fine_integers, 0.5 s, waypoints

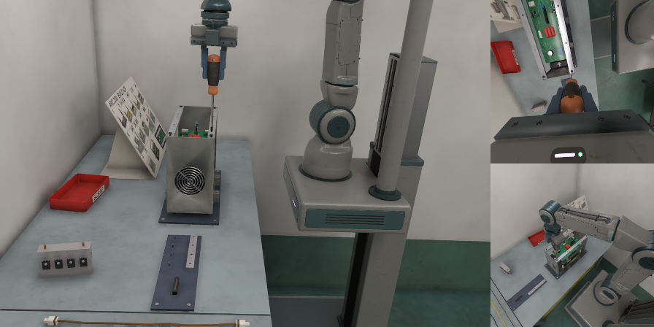R 410 111 418, 0 0 -100, -99 12 0, 31. Base. Camera 388 1250 639, -6 -92 -38, -100 4 6
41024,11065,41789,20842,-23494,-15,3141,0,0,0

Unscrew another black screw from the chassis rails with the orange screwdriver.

40965,11043,40915,20848,-23490,-13,2170,0,0,-3
